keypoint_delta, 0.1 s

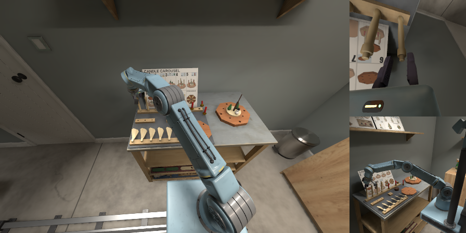R -274 499 642, -19 94 29, -84 0 -54, 33. Base. Camera 661, 0 73 68, 100 0 0

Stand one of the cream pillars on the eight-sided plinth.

R501515501500500500500500500 B500500500
